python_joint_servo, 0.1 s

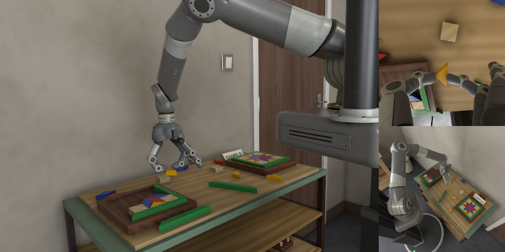R joints -70 59 -50 98 40 60 64, 530 324 887, 1 -1 -100, 11 -99 1, 21, tips 0 -25 158, 30 111 167, 0 19 160, -30 111 168. Torso joints 828. Base. Camera -400 635 1182, 91 -39 -14, -40 -92 -5
arm.servo_j([-1.230, 1.034, -0.867, 1.706, 0.695, 1.047, 1.119])
arm.gripper.move(0.021)
arm.move_thumb(0.000, -0.025, 0.158)
arm.move_index(0.030, 0.111, 0.167)
arm.move_middle(0.000, 0.019, 0.160)
arm.move_ring(-0.030, 0.111, 0.168)
torso.move(0.828)
base.move(0.000, 0.000, 0.000)

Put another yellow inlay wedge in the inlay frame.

arm.servo_j([-1.344, 0.996, -0.853, 1.776, 0.706, 0.998, 1.144])
arm.gripper.move(0.006)
arm.move_thumb(0.000, -0.023, 0.157)
arm.move_index(0.030, 0.110, 0.168)
arm.move_middle(0.000, 0.017, 0.159)
